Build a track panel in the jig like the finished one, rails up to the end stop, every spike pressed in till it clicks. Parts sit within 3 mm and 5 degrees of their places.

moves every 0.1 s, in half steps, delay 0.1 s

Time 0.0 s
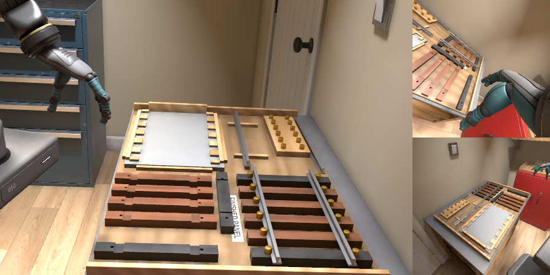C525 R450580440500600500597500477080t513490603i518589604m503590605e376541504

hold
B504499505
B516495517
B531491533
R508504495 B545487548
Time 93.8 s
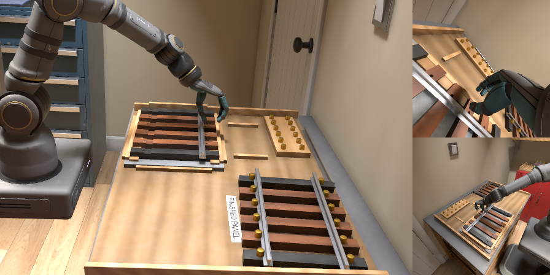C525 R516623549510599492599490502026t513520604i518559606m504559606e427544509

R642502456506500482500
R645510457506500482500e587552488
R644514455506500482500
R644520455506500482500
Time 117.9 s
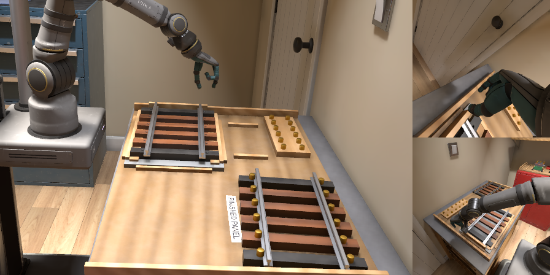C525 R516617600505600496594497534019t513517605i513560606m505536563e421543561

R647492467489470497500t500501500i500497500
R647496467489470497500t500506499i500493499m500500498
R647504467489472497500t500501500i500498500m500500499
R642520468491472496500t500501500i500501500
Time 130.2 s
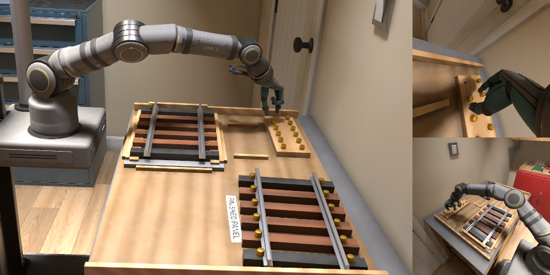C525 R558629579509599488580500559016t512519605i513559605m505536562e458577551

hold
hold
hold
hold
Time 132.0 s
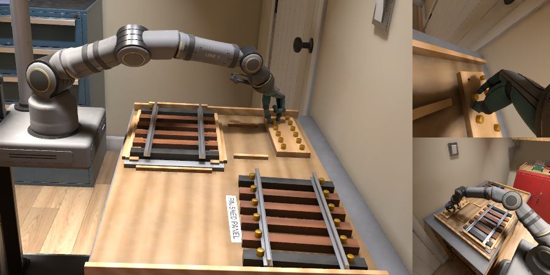C525 R558634579509599487581500559008t513524605i513554606m505536562e458578551

Rt500504500i501494500
R500500500t500505500i500499500
Rt500505500
Rt500503499i501493498
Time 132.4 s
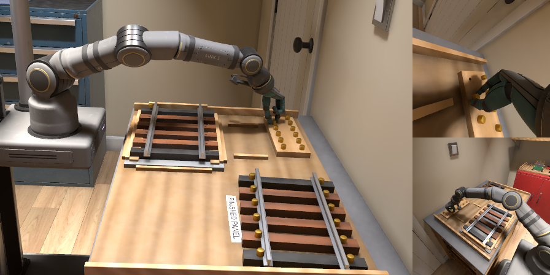C525 R558634579509599487581500559003t513528605i513552606m505536562e458578551

R500498500t501507497i502487496m500500498
R500484500t501512495i503482494m500500497
R497466499t502513495i503484494
R485438498500496500500t502514495m500500497
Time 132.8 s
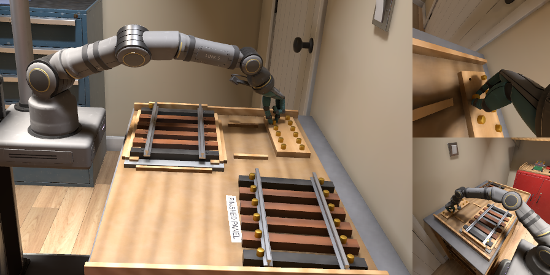C525 R558634579509599487581500559002t513528604i513549606m506536560e458577551

R466420495500492500500m500500497
R431420491500482500500e445432454
R397436489500472500500m500500497
R368458488500464500500
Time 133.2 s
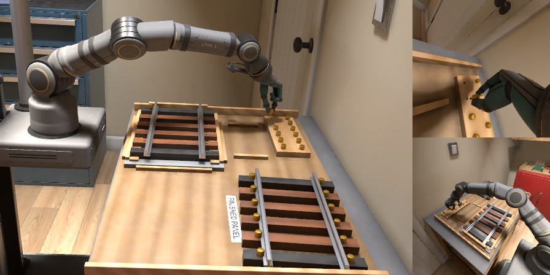C525 R552622579510599488577500563002t513528604i514549606m506537557e451568545

R353478488500460500500
R346492488498458501500m500500498
R346498488499458503500
R346500488499458503500e391470439
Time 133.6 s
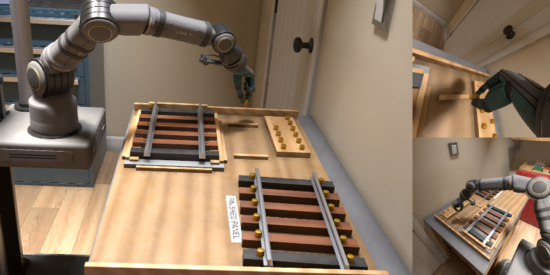C525 R526618577514599490560499580002t513528604i514549606m506537554e433557534

R346502488501458502500
R346502488501458502500m500501499
R346500488501458502500
R348500487501458502500
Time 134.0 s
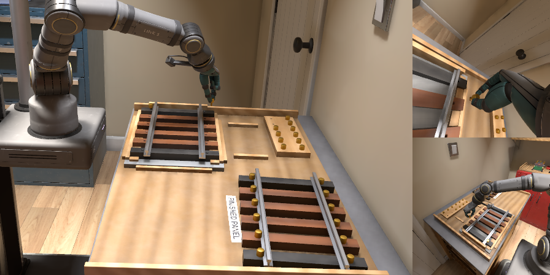C525 R505618575515599493543500590002t513528604i514549606m506537553e415554525

R348500487501456502500
R349500486501458502500
R355504487499460503500
R380518490499466503500
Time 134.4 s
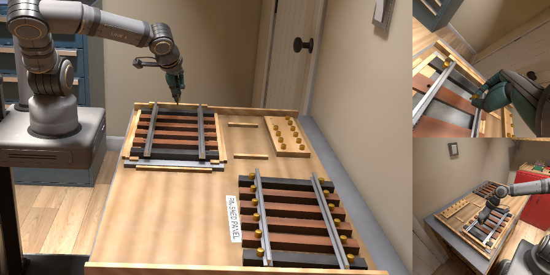C525 R480619573516599497521500598002t513528604i514549606m506538553e397559517

R413534493501474502500
R450542496
R477540498
R492528498
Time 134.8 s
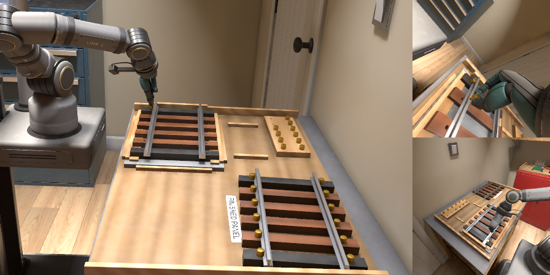C525 R466624572516599499508499600002t513528604i514549606m506538553e390564514

hold
Rt503514496
hold
hold
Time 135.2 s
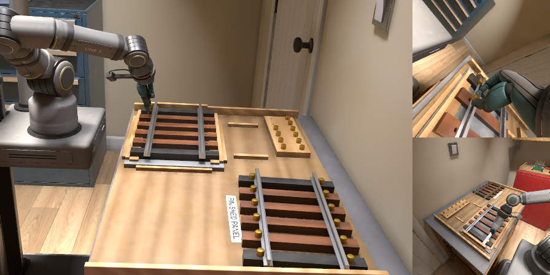C525 R466626572516599500507499600002t513528604i514549606m506538553e390564514

hold
hold
hold
hold
R504500500
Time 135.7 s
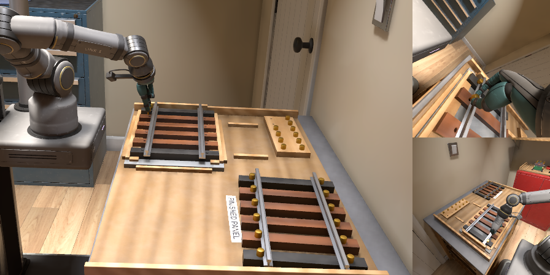C525 R466626572516599499507499600002t514528605i514549606m506538553e390564514

hold
hold
R503500501
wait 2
R502502499t502515494
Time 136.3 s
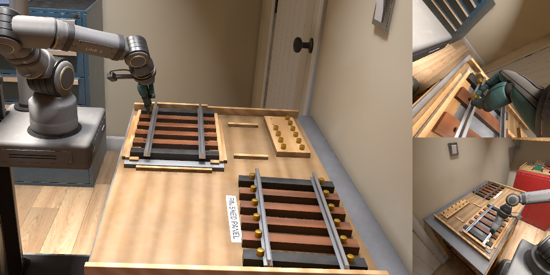C525 R466626572516599499507499600002t514528605i514549606m506538553e391564514

R503506501
R503508501
R504510502
R503510501
R502510499
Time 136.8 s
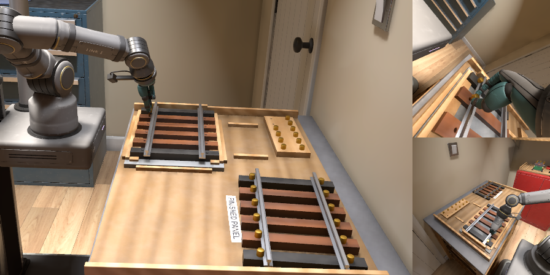C525 R467628572516599500507499600002t514528604i514549606m506538553e391564513

R502510499
R500510500
R500512500
R500512500
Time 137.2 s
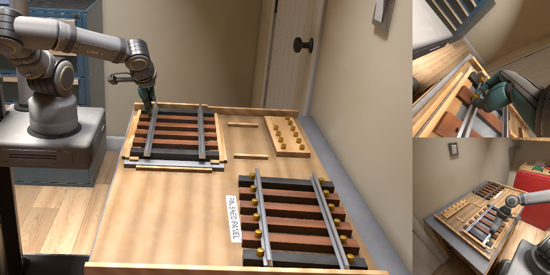C525 R467629572516599500508499600002t514529604i514549606m506538553e392564513

hold
hold
hold
Rt501507498i501492498
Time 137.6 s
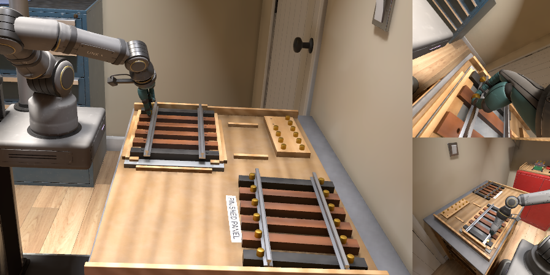C525 R467630572516599500508499600002t514529604i514549606m506538553e392564513

Rt501500500i500499500
R502504499t500499500i500501500
R502502499t500498500i500501500
R502494499t500498500i500502500
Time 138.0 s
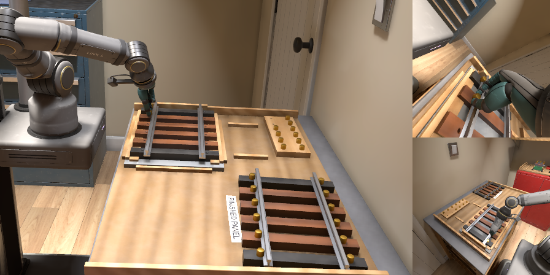C525 R467630572516599499507499600005t514527604i514551606m506538553e392564513

R502486499t500497500i500502500
R503472501t500493500i500509499m500499503
R510458501500502500500t499494500i499507499m500499506
R542454500499508498500m500498506
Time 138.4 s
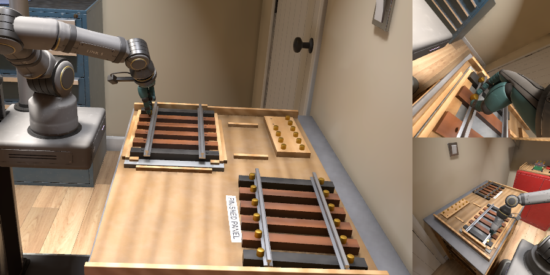C525 R467625572516599499508499600014t513521604i513559605m506536557e391564514

R581460497499518498500i499501500m500500505
R613472496499524498500m500500504
R632484496498530497500
R636492495500530496500
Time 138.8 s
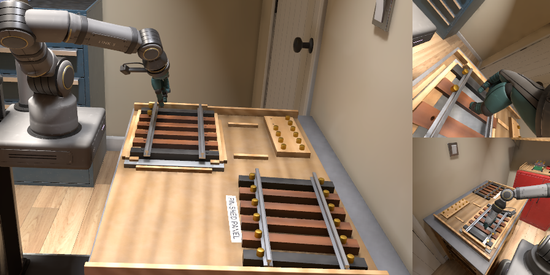C525 R482621571516599497519500598015t513520604i513559605m506536561e402560516

R641496495499532494500m500500501
R641498495499532494500
R642500496497532495500
R642500496497532495500
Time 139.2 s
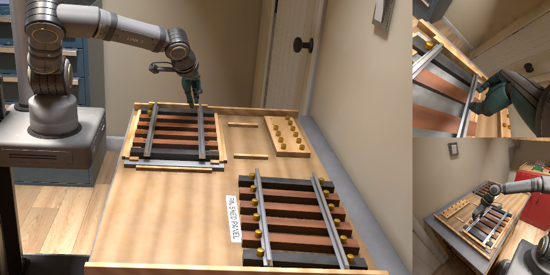C525 R504621571517598494535500594015t513520604i513559605m506536562e417558522

R642500496497532495500
R641500495497534495500
R641500495497534495500
R641502495499532494500
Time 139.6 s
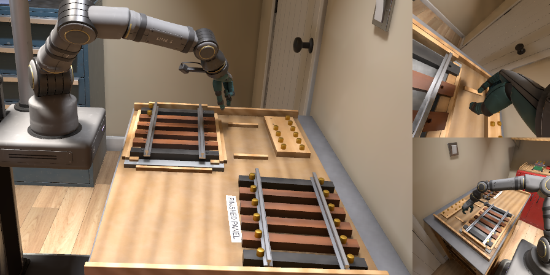C525 R526621570517598489551500586015t513520604i513559605m506536562e433561529

R641506495497532495500
R636516495497532495500
R630528497498530497500
R605542498498524497500
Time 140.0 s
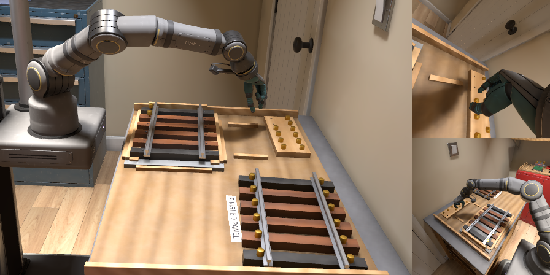C525 R548622569517598486565500576015t513520604i513559605m506536562e449570539

R576554497498518497500
R546554497
R522544498
R508528497
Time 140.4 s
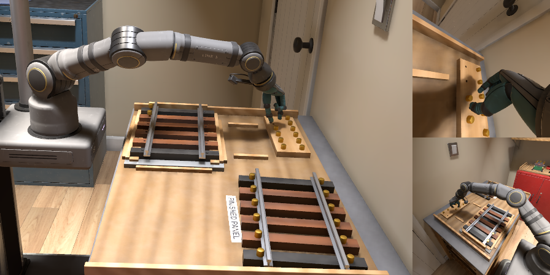C525 R558630569516597484571500570015t513520604i513559605m506536562e457578545

R502514499
hold
hold
hold
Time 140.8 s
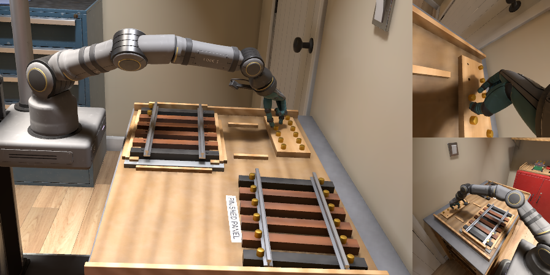C525 R558632569517597483571500570015t513520604i513559605m506536562e457579545

hold
hold
hold
hold
R497498499
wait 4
R500510500t500504501i500494500
R500518500
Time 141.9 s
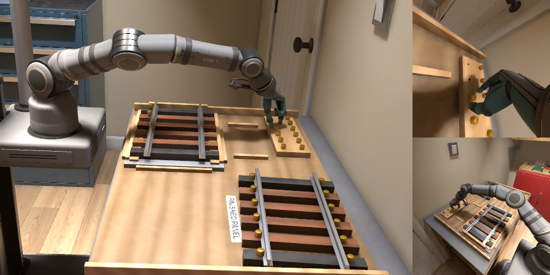C525 R558632569517597483571500570015t513520604i513559606m506536562e457579544

R500518500t500504500i500494500
R500510500t500505500i501494500
Rt500506500i501494500
Rt500505500i501494500
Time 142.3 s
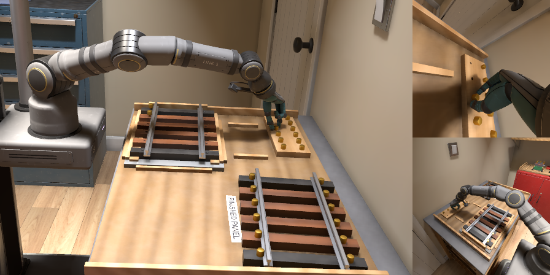C525 R558634569517597483571500570006t513525605i513552606m506536562e457579544

Rt500505500i500499500
Rt500503499i500495498
Rt500508497i501490496m500500499
R500498500t501513495i502484494m500500497
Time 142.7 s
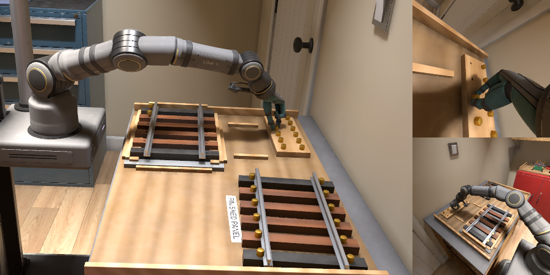C525 R558634569517597483571500570003t513528605i513551606m506536562e457579544

R500484500t501514495i503484494
R497466499m500500497
R485438498500498500500m500500497
R466420495500494500500
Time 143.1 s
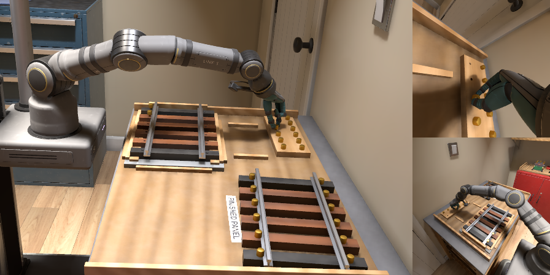C525 R558632569517597483571500570002t513528604i514549606m506536559e456578544

R430420490500486500500m500500497
R396436485500476500500e416422437
R368460481498470501500e397424425
R355478482498468501500m500500498
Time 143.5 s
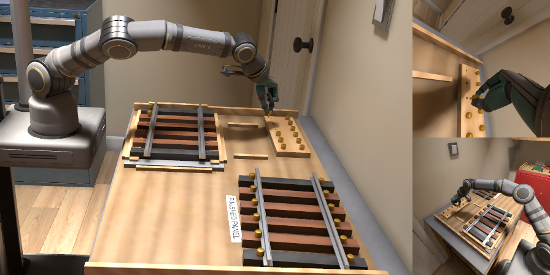C525 R547620567519597485565499576002t513528604i514549606m506536556e445566536

R349492481499466503500
R347498482501466502500
R347500482501464502500m500501499
R347500482501464502500
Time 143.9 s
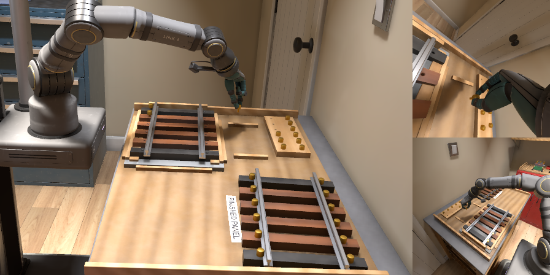C525 R520618564522597488548500588002t513528604i514549606m506537554e426558526

R347502482501464502500
R349502481501466502500
R349500481501466502500
R349500481501466502500
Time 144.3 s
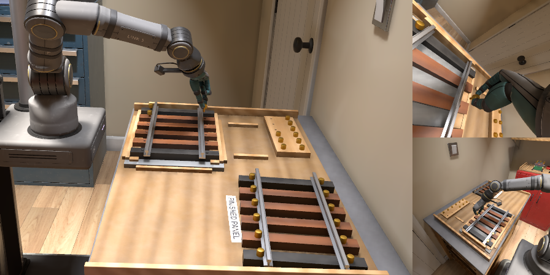C525 R499618562523597492533500594002t513528604i514549606m506537553e406557520

R351502480499464503500
R356508481498466501500t503514496m500501499
R380520485500472500500
R408534489501478502500
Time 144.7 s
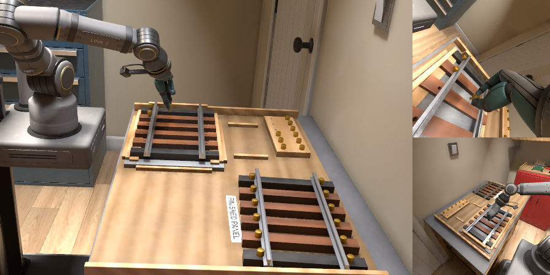C525 R476619559524597496515500599002t513528605i514549605m506538553e386563516

R445540492501486502500
R473538495
R492526498
R498514501
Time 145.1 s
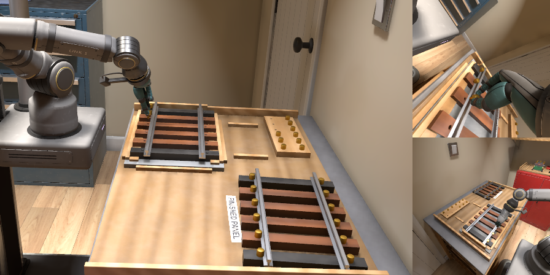C525 R466626558524597498507500600003t514528605i514549605m506538553e381566514

hold
hold
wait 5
R504500500
hold
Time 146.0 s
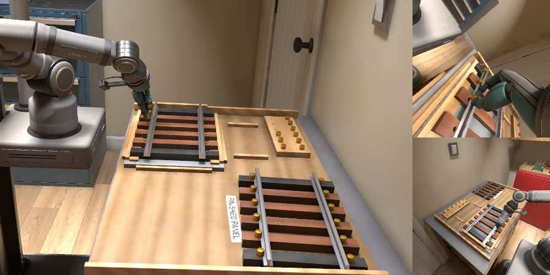C525 R466626558524597498507500600003t514528605i514549605m506538553e381566514

hold
hold
hold
R504504500t502515494
R506508499
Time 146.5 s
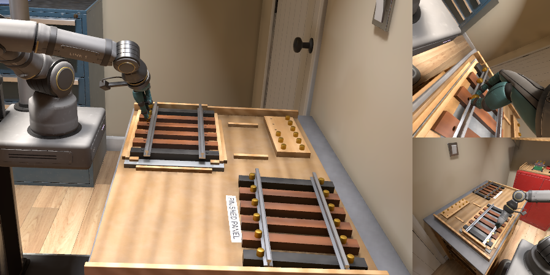C525 R467627558524597498507500600003t514528605i514549606m506538553e382566514

R507510500
R506510501
R503510501
R503510501
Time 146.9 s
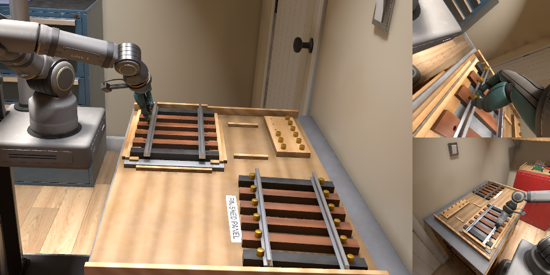C525 R467628558524597498507500600002t514528604i514549606m506538553e383566514

R502510499
R502512499
R502514499
R502516499
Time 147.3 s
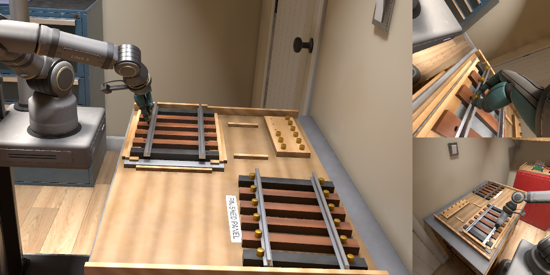C525 R467629558524597498507500600002t514529604i514549606m506538553e383566514

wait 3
Rt501511497i501488496
R502504499t500504499i500496499
Rt500499500i500501500
R502502499i501501500
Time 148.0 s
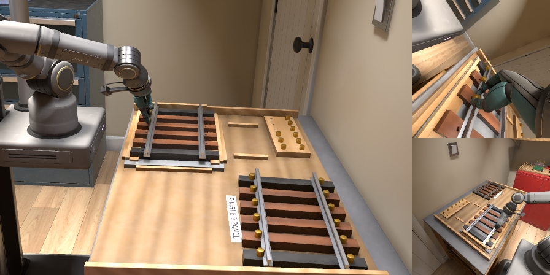C525 R467630558524597498507500600004t513528604i513551606m506538553e383567513

R503496501t500498500i500501500
R503488501t500498500i500502500
R504472500t500494500i500506499m500499501
R512458500500502500500t500493500i500508499m500499504
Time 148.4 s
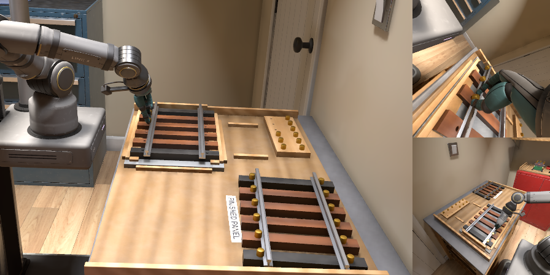C525 R467628558524597498507500600008t513525604i514553606m506538553e383566514

R542454500500510500500t500495500i499506499m500500505
R578460501499518498500i499503500m500500505
R613472503501526497500m499500505
R631484503500528496500m499499504
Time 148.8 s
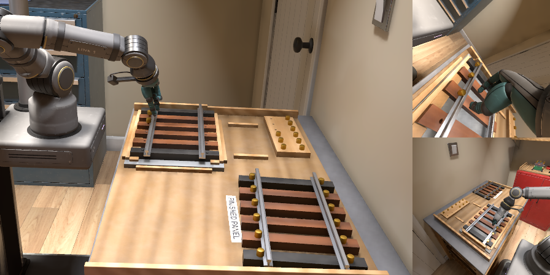C525 R477622558524597496515500599015t513520604i513559605m506537558e390563515

R639492503500530496500m500499504
R642496501498532497500
R642498501497532495500
R642500501497532495500
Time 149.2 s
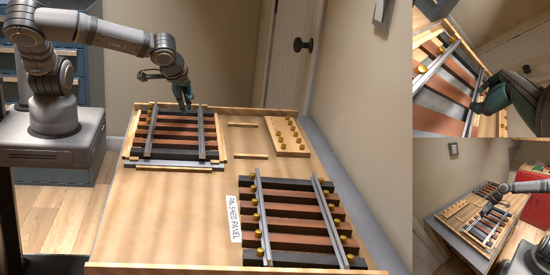C525 R502621558524597491533500594015t513520604i513559605m506536562e408559518

R642500501499532494500
R642500501499532494500
R642500501499534494500
R641500504497532495500
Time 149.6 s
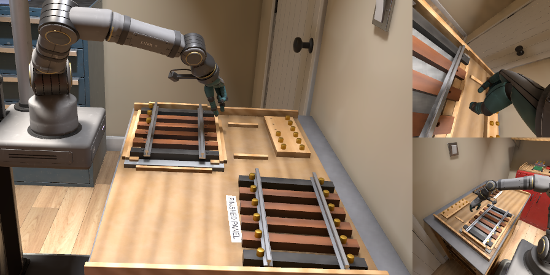C525 R522621558524596487547500588015t513520604i513559605m506536562e425560524

R641502504497532495500
R640506502497532495500
R638516501497532495500
R629526502495530496500
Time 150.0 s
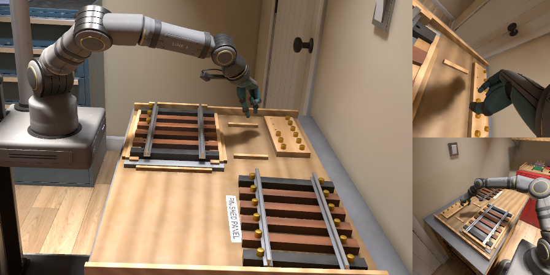C525 R544621558523596482562500578015t513520604i513559605m506536562e442566533

R605542503496524498500
R577554502496518498500
R547554499
R522544498499506498500
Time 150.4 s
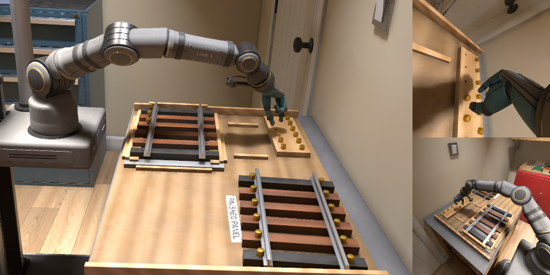C525 R558628559522595478570501571015t513520604i513559605m506536562e454576541

R508528497
hold
hold
hold
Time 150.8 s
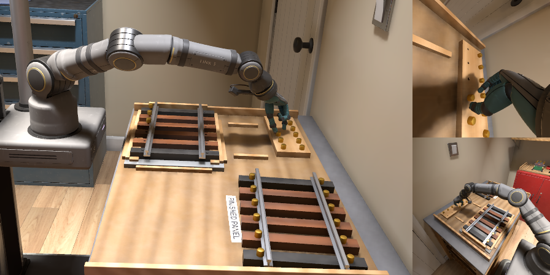C525 R559632558522595478571500570015t513520604i513559605m506536562e455578541

hold
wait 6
R496508500t500504500i500496500
R494518499
R494518499t500504500i500496500
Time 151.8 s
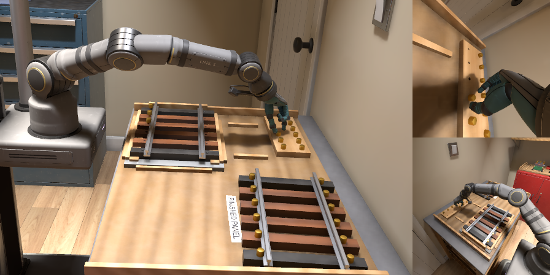C525 R559633558522595477571500570011t513522604i513557605m506536562e455578541

Rt500504500i500495500
hold
Rt499503500i500495500
Rt499503500i500495500
